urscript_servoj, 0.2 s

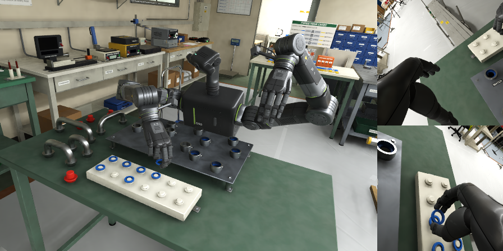R joints 126 15 -88 66 107 -66 -6, 635 36 942, 1 0 -100, 52 86 0, 25, tips 15 27 124, 24 66 125, 6 68 125, -10 41 57, -21 40 52. L joints 156 56 -82 91 97 -107 36, 472 315 1135, 0 0 -100, -100 0 0, 96, tips 15 12 123, 21 -106 124, 4 -106 125, -13 -107 122, -28 -104 102. Torso joints 104. Base. Camera 1240 398 1411, -83 -37 -43, -44 89 8
servoj([2.1961, 0.2557, -1.5276, 1.1577, 1.8636, -1.1572, -0.0975]) # right
rq_move(188) # right
set_thumb([0.015, 0.027, 0.124]) # right
set_index([0.024, 0.066, 0.125]) # right
set_middle([0.006, 0.068, 0.125]) # right
set_ring([-0.010, 0.041, 0.057]) # right
set_little([-0.021, 0.040, 0.052]) # right
servoj([2.7140, 0.9752, -1.4227, 1.5829, 1.6890, -1.8748, 0.6349]) # left
rq_move(0) # left
set_thumb([0.015, 0.012, 0.123]) # left
set_index([0.021, -0.106, 0.124]) # left
set_middle([0.004, -0.106, 0.125]) # left
set_ring([-0.013, -0.107, 0.122]) # left
set_little([-0.028, -0.104, 0.102]) # left
set_torso([0.104])
set_base([0.000, 0.000, 0.0000])

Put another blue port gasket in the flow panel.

servoj([2.1957, 0.3209, -1.4793, 1.3195, 1.9240, -1.1908, -0.1633]) # right
rq_move(227) # right
set_thumb([0.016, 0.040, 0.121]) # right
set_index([0.023, 0.061, 0.124]) # right
set_middle([0.006, 0.060, 0.123]) # right
set_little([-0.021, 0.041, 0.051]) # right
servoj([2.7153, 0.9748, -1.4224, 1.5805, 1.6884, -1.8760, 0.6332]) # left
set_base([0.000, 0.000, -0.0003])
